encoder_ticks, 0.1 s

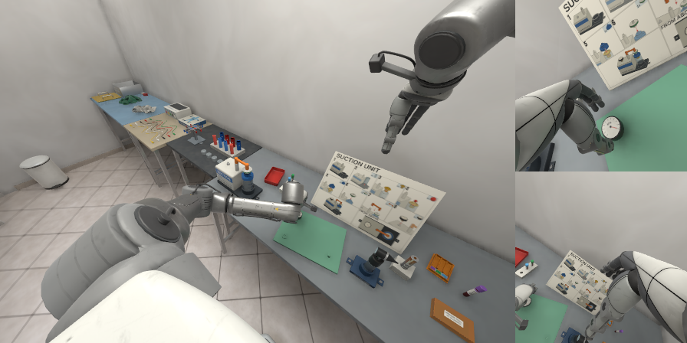R joints 103 34 -61 85 -110 96 -110, 619 55 530, 0 0 -100, 100 0 0, 104, tips 9 -10 133, 25 112 135, 7 113 135, -11 113 131. L joints 30 43 -53 105 14 -74 73, 633 239 74, 0 1 -100, -98 -18 0, 66, tips 12 -10 134, 26 -92 136, 7 -92 135, -11 -44 71. Torso joints 883. Base. Camera 122 56 741, 58 49 -65, 65 -76 0
3225,2437,1355,3013,801,3136,791,104,9,-10,133,25,112,135,7,113,135,-11,113,131,2384,2540,1442,3247,2203,1205,2878,66,12,-10,134,26,-92,136,7,-92,135,-11,-44,71,883,0,0,2048

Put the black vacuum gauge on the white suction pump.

3225,2437,1355,3013,801,3136,791,104,9,-10,133,25,112,135,7,113,135,-11,113,131,2380,2536,1440,3238,2195,1216,2878,67,12,-10,134,26,-92,136,7,-92,135,-11,-44,71,883,0,0,2048
